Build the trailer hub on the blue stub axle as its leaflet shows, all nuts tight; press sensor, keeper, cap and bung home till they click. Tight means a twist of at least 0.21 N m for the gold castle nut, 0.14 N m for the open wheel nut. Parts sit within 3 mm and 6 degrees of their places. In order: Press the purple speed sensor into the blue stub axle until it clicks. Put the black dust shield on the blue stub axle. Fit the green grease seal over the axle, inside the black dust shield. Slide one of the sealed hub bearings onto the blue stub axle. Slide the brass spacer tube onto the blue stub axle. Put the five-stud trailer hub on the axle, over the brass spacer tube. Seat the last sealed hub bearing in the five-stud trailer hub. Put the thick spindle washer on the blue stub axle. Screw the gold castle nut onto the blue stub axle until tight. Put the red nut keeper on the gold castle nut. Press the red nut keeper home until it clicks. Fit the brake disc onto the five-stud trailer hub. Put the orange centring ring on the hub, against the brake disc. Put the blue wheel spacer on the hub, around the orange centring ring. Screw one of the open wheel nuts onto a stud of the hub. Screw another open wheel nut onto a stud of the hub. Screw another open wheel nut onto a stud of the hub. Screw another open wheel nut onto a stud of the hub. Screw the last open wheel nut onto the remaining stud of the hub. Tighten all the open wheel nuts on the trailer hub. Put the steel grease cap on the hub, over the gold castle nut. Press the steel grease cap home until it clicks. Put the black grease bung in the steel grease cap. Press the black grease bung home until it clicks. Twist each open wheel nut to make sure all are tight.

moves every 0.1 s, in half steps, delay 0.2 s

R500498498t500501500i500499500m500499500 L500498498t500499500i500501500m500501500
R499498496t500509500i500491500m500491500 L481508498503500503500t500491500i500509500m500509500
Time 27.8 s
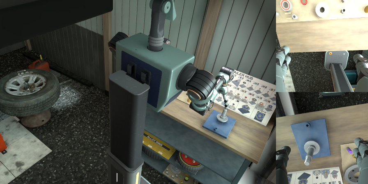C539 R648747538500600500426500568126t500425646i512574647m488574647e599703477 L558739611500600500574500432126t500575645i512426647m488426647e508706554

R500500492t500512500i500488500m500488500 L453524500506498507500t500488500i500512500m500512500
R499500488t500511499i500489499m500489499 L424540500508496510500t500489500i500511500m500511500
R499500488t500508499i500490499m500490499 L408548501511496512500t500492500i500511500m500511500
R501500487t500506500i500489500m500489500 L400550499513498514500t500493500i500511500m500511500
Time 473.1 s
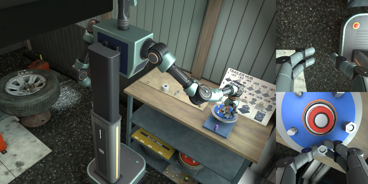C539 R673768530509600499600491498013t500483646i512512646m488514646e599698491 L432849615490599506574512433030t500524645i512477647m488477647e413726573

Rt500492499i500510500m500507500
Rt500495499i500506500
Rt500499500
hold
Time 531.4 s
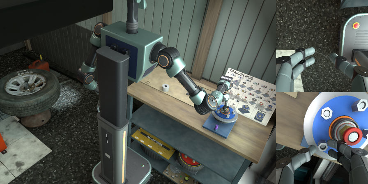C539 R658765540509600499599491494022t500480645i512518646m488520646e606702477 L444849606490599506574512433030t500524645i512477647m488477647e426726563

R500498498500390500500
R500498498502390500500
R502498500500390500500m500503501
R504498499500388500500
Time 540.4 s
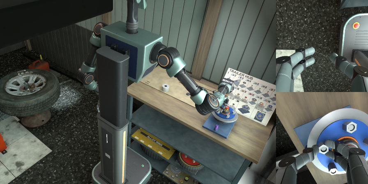C539 R659768540507600504586491550010t500487645i512514646m488514646e606700475 L444849606490599506574512433030t500524645i512477647m488477647e426726563

R498498502500616500500
R500498502500618500500t500507497m500494498
R500498502500614500500t500506497m500496498
R502498502500616500500
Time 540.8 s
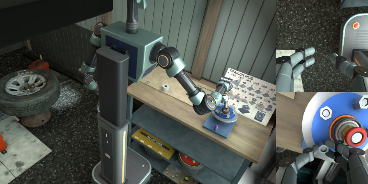C539 R659768540508600497595492469010t500487645i512514646m488514646e604705480 L444849606489599506574512433030t500524645i512477647m488477647e426726563

R502498502500616500500
R502498502500614500500i500496499
R502498500498616500500
R502498500500616500500
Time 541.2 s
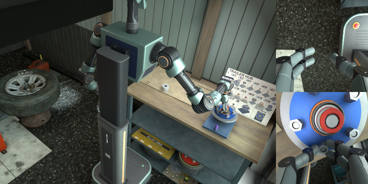C539 R659768541503600493542492409010t500486645i512514646m488514646e605708486 L444849606489599506574512433030t500524645i512477647m488477647e426726563

R502498498500588500500
R500496498500542500500t500508497i500495498
Ri500494498m500495498
Rt500509497m500494498
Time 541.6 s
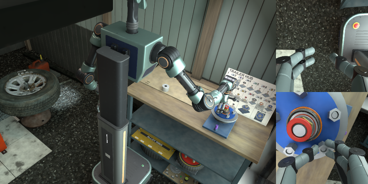C539 R660768541497600493467492406010t500486645i512514646m488514646e606709489 L444849606489599506574512433030t500524645i512477647m488477647e426726563

R498496498500500498500
hold
Rt500506498i500495499m500496499
R496496499t500502499i500499499m500499499
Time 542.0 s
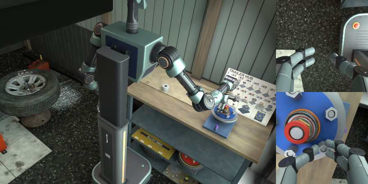C539 R660768541496600492463492408010t500487645i512514646m488514646e606709489 L444849606489599506574512433030t500524645i512477647m488477647e426726563

R496494499500494500500t500499500i500501500m500501500
R494488499500476500500t500498500i500502500m500502500
R494484499500452500500t500497500i500503500m500504500
R494486501500422500500i500503500
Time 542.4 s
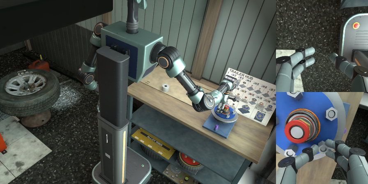C539 R660768541497600492466492406013t500485645i512515646m488515646e606708488 L444849606489599506574512433030t500524645i512477647m488477647e426726563

R496492501500402500500m500502500
R496496499500392500500t500497500
R498498498500388500500i500501500m500501500
R495498497500388500500i500501500
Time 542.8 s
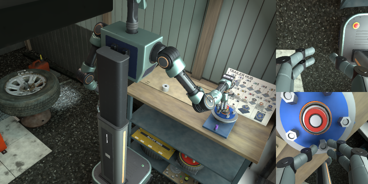C539 R659765541502600492523492403018t500482645i512518646m488518646e606708487 L444849606489599506574512433030t500524645i512477647m488477647e426726563

R495498497500390500500t500499500
R495498495500390500500
R495498497500392500500m500501501
R497498497500390500500
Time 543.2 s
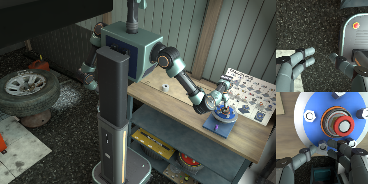C539 R659766540507600495586491449022t500480645i512519646m488519646e605706482 L444849606489599506574512433030t500524645i512477647m488477647e426726563

R499498496500390502500
R502498498500388502500i500502501
R502498498500388500500
R500498498502388500500
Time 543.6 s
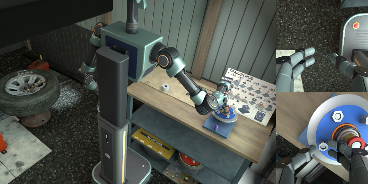C539 R659766540508600502596492526022t500480645i512519646m488520647e606701476 L444849606490599506574512433030t500524645i512477647m488477647e426726563

R500496500502388500500m500502500
R502498500500390500500
R504498499500390500500
R502498500500390500500
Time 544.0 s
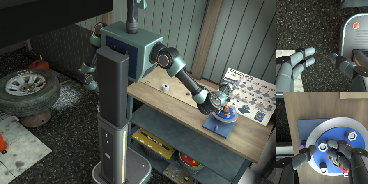C539 R659765539504600508548491587022t500480645i512520647m488519647e607697473 L444849606489599506574512433030t500524645i512477647m488477647e426726563

R502498500500388500500
R500498500500390500500
R500498502500400500500
R500498500500438498500
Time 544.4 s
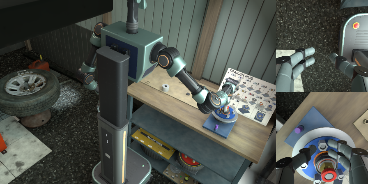C539 R660766539497600508472491596023t500480645i512520647m488520647e608698476 L444849606489599506574512433030t500524645i512477647m488477647e426726563

R498498500500476498500
hold
hold
R498506498500494500500t500505500i500494500m500495500
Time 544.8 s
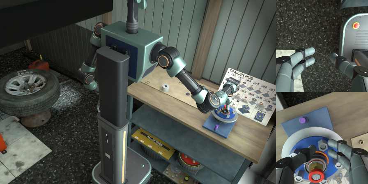C539 R660766539495600507438492578023t500480645i512520647m488520647e608700478 L444849606489599506574512433030t500524645i512477647m488477647e426726563

R498514500500490500500
R498510500500492500500t500505500i500494500m500495500
R498502500500498500500t500505500i500494500m500500499
R498498498500506500500t500501500i500498499m500499500
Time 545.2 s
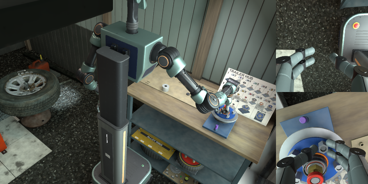C539 R660768539495600507435491576015t500484645i512515647m488516647e608701479 L444849606489599506574512433030t500524645i512477647m488477647e426726563

R498498498500520500500t500504498i500495498m500496499
R496498499500554500500t500508497i500493497m500492498
R496498499500588500500t500510496i500491497m500491497
R495498497500606500500i500492497
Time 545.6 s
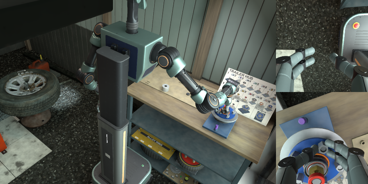C539 R660768539495600507443491582012t500486645i512514647m488515647e607701479 L444849606489599506574512433030t500524645i512477647m488477647e426726563

R494498499500610500500t500507497i500493497m500495498
R494498499500610500500
R494498499500612500500m500494498
R494498499500612500500
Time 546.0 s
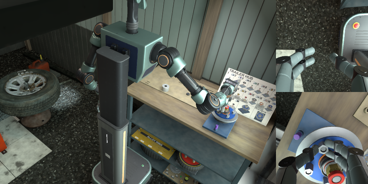C539 R659768539501600508513492599010t500486645i512513647m488514646e607699475 L444849606489599506574512433030t500524645i512477647m488477647e426726563

R496498501500612500500t500508497i500492497
R496498501498612500500t500507497
R497498503498616500500
R497498503500616500500t500508497m500493498
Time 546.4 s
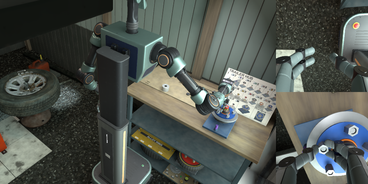C539 R659768540507600505580491559010t500487645i512513647m488514646e606699474 L444849606489599506574512433030t500524645i512477647m488477647e426726563

R498498502500616500500t500509496i500491497
R498498502500618500500t500507497i500493498m500495498
R498498502500618500500m500494498
R498498502500616500500
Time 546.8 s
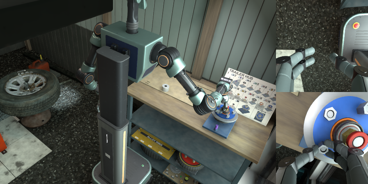C539 R659768540508600498598492481010t500486645i512513647m488513646e605704479 L444849606489599506574512433030t500524645i512477647m488477647e426726563

R500498502500616500500m500495498
R500498500500614500500t500509497i500493497m500494498
R500498500500618500500t500507497i500494497m500495498
R500498500500616500500i500494498
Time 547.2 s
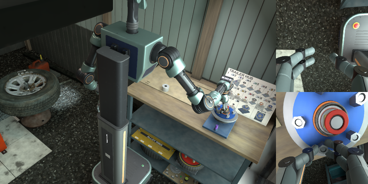C539 R659768541504600493551492414010t500486645i512513647m488513646e604708485 L444849606489599506574512433030t500524645i512477647m488477647e426726563

R502498500500616500500
R500498498500586498500
R498498498500540498500
hold
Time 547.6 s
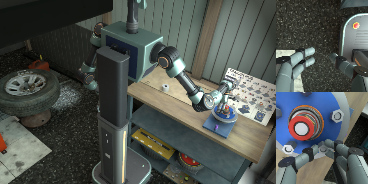C539 R660768541497600492471492405010t500486645i512513647m488513646e606709488 L444849606489599506574512433030t500524645i512477647m488477647e426726563

hold
R496496501t500506498i500496499m500497499
R494494501500496500500t500502500i500499500m500499500
R494488499500478500500t500499500i500501500m500501500
R494484499500454500500t500498500i500502500m500502500
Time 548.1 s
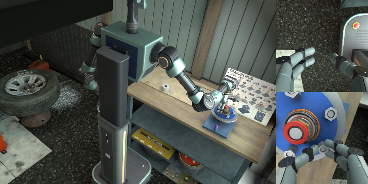C539 R660768541497600492463492408010t500486645i512513647m488513646e606709488 L444849606489599506574512433030t500524645i512477647m488477647e426726563

R494484501500422500500t500497499i500503499m500504499
R494490501500398500500t500496499i500504499m500504499
R496496499500384500500t500497500i500504500m500503500
R497498497500382500500
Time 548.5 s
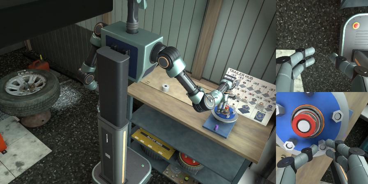C539 R659766541499600492493492401015t500483645i512515647m488516646e606708487 L444849606489599506574512433030t500524645i512477647m488477647e426726563

R495498497500384500500m500501501
R495498497502384500500t500499500i500501500
R495498497502384500500m500501500
R497498495500384500500
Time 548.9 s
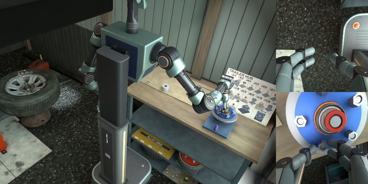C539 R659766541505600493569491428021t500480645i512519647m488519646e605707483 L444849606489599506574512433030t500524645i512477647m488477647e426726563

R497498497500384500500
R499498496500384500500
R502498498500382500500
R502498498500382500500
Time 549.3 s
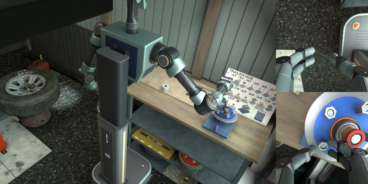C539 R658766540508600500600492503022t500479645i512518646m488519646e606702477 L444849606490599506574512433030t500524645i512477647m488477647e426726563

R502498498500388500500
R502496500500394500500m500503501
R500498500500428500500
hold
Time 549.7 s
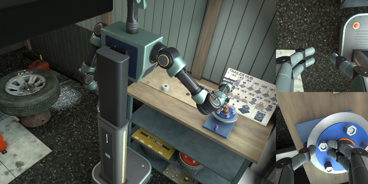C539 R659766539506600506564492576022t500479645i512519647m488518646e607697474 L444849606489599506574512433030t500524645i512477647m488477647e426726563

R498498498
R498498498500500500500
hold
hold
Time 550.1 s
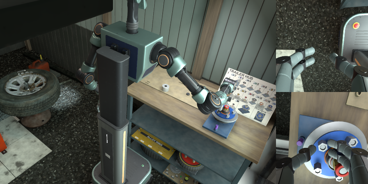C539 R659766539503600508537492592023t500479645i512519647m488520647e607697474 L444849606489599506574512433030t500524645i512477647m488477647e426726563

R498506500500494500500t500503500i500497500m500497500
R498512498500488500500t500504500i500495500m500495500
R498510498500490500500t500504500i500495500m500495500
Rt500504500i500495500m500495500
R498498500500506500500t500504501i500500499m500500499
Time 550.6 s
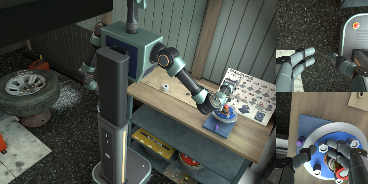C539 R659767539503600508533492594019t500482645i512517647m488518647e607698474 L444849606489599506574512433030t500524645i512477647m488477647e426726563

R496498499500520500500t500504501i500501500m500501500
R496498499500556500500t500501500i500498500m500498500
R496498501500590500500t500503498i500494499m500493499
R497498503498608500500t500507496i500491497m500490497
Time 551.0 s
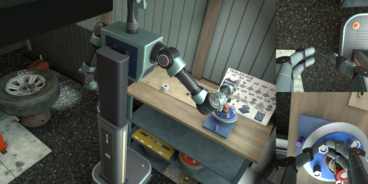C539 R659768539503600508537492592013t500486646i512516647m488517647e607699474 L444849606489599506574512433030t500524645i512477647m488477647e426726563

R497498503498612500500i500493497m500492497
R497498503500614498500i500493497
R496498501500612500500t500508496i500493497m500493497
R496498501500612500500i500493498
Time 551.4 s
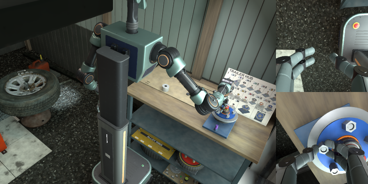C539 R659768540507600503589492545010t500486645i512514646m488514647e605701476 L444849606489599506574512433030t500524645i512477647m488477647e426726563

R498498500500612500500t500509496i500492497m500492497
R500498500500614500500m500491497
R500498500500612500500
R500498500500614500500
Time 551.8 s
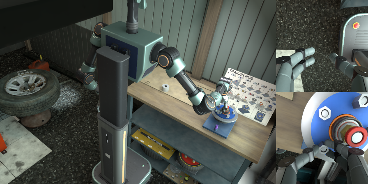C539 R659768540508600497594491467010t500487645i512513646m488514646e604706480 L444849606489599506574512433030t500524645i512477647m488477647e426726563

R500498500500606500500
R498498498500568500500
hold
R496496499
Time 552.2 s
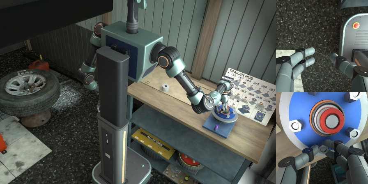C539 R659768541503600492542492410010t500486645i512513646m488513646e604709486 L444849606489599506574512433030t500524645i512477647m488477647e426726563

R496496499500500500500
hold
Rt500508497i500495498m500494498
Rt500503499i500498499m500498499
Rt500499500i500501500m500501500
Rt500498500i500502500m500502500
Rt500497500i500503500m500503500
R496498499t500496500i500504500m500504500
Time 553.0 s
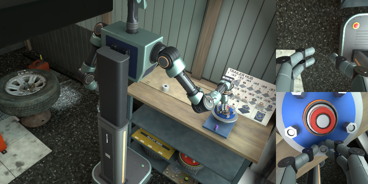C539 R659768541502600492531491405012t500485645i512514646m488515647e605709486 L444849606489599506574512433030t500524645i512477647m488477647e426726563

Ri500504500
hold
Rm500502500
Rt500499500
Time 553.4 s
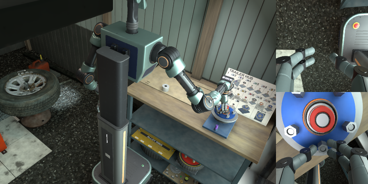C539 R659768541502600492531492405021t500481645i512518646m488519647e604709486 L444849606489599506574512433030t500524645i512477647m488477647e426726563

Ri500501500
Rt500499500
R498496498500498500500
R498486498507490503500
R498478498511484504500
R500494498511482504500
R498518498509486504500
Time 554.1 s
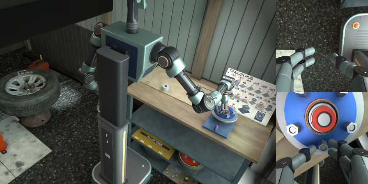C539 R659767541502600495536495407023t500479645i512520646m488520647e605708485 L444849606489599506574512433030t500524645i512477647m488477647e426726563

R498518500505492503500
R498506500
hold
hold
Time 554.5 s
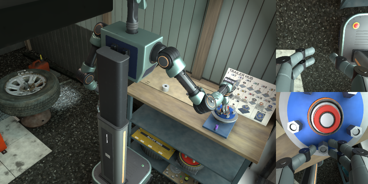C539 R659769541499600500543500410023t500479645i512520646m488520647e606706482 L444849606489599506574512433030t500524645i512477647m488477647e426726563

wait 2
Rt500504500i500492500m500495500
R496498499502500498500i500490500
Rt500504500i500495500m500495500
Rt500504501i500501500m500495500
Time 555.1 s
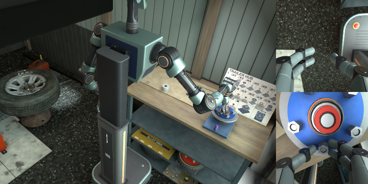C539 R659769541499600500543500410021t500480645i512518646m488519647e606706482 L444849606489599506574512433030t500524645i512477647m488477647e426726563

Rt500504500i500502499m500495500
Rt500505500
R496498501t500513494i500486495m500490495
Rt500522488i500476491m500482491
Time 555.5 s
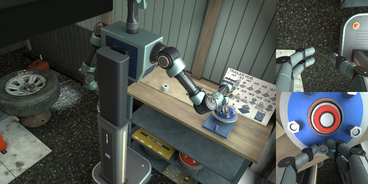C539 R659769540500600501544500410013t500485646i512517647m488514647e605705481 L444849606489599506574512433030t500524645i512477647m488477647e426726563

Rt500523486i500475489m500481490
Rt500523487i500476490m500481491
hold
Rt500523487m500482492
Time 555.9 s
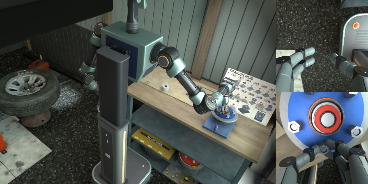C539 R659769541500600501544500410008t500488644i512515646m488511646e605705481 L444849606489599506574512433030t500524645i512477647m488477647e426726563

Ri500478490m500482491
R496494499
hold
Rt500525485i500476489m500480490
Rt500525486i500477490m500481491
Rt500525485i500476489m500480490
R498494498500506500500t500530481i500472487m500476488
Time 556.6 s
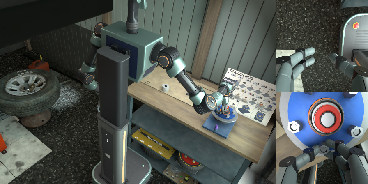C539 R659769541500600501544500410007t500488644i512514646m488510646e605705481 L444849606489599506574512433030t500524645i512477647m488477647e426726563

R498494498500520500500t500533478i500470485m500474486
R498494498500530500500
R498494498500534500500t500532478
R498494498500534500500t500532479i500471485m500475486
R497494497500536500500
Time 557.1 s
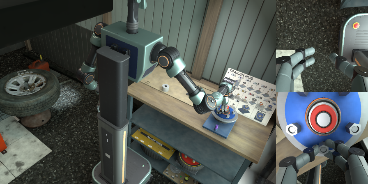C539 R659769541500600500533500406007t500488644i512514646m488510646e605705481 L444849606489599506574512433030t500524645i512477647m488477647e426726563

R497494497500536500500
R497494497500536500500
R498494498500530500500
Rt500528481m500478487
